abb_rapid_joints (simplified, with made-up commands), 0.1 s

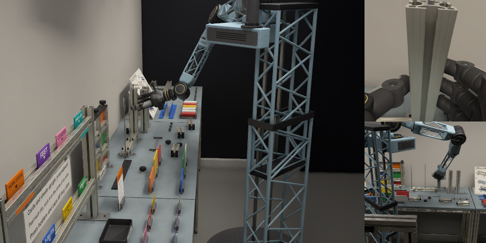R joints 30 99 31 97 -56 -48 58, 747 189 971, 70 63 -33, 67 -74 1, 32, tips 0 -30 175, 30 27 178, 0 26 178, -30 27 178. Torso joints 925. Base. Camera -1246 1717 1621, 70 -66 -28, -69 -73 1
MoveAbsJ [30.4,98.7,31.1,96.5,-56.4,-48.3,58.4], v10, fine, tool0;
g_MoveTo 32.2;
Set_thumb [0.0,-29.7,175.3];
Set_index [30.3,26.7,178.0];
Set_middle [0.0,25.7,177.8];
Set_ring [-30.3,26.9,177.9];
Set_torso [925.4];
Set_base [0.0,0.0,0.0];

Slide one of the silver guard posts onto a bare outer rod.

MoveAbsJ [30.4,98.7,31.1,96.6,-56.4,-48.3,58.3], v10, fine, tool0;
g_MoveTo 33.9;
Set_thumb [0.0,-29.7,174.6];
Set_index [30.3,27.5,177.9];
Set_middle [0.0,26.6,177.7];
Set_ring [-30.3,27.7,177.8];
